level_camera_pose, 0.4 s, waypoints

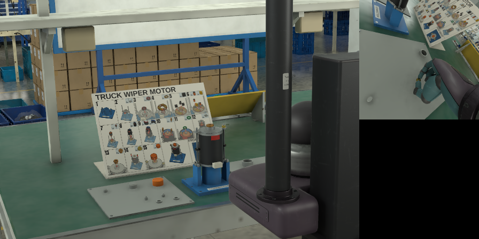R 346 640 1940, -2 100 1, -94 -2 33, 2, tips 18 34 107, 18 56 108, 7 44 64, -10 42 58, -22 41 52. Base. Camera 662, -1 24 97, 100 3 0
R587660735498600501406498533002t500500500i500500500m500500500r500500500l500500500 B500500500

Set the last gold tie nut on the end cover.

R577640730498600501405498533000t500504498i500496498
